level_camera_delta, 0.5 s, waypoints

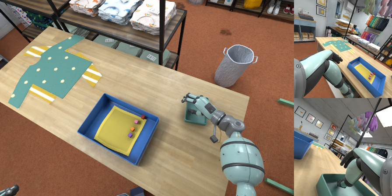R 144 679 310, -50 75 44, -41 -65 64, 44, tips 10 13 125, 24 72 125, 6 72 125, -10 40 66. L -374 473 -75, 62 66 42, 59 -5 -80, 96, tips 15 12 123, 21 -106 124, 4 -106 125, -13 -107 122. Camera 720, -6 89 46, 100 7 0

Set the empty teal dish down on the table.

R511414464500500500516t505496499i500512500m500512500r500500500 L500500500500500500500
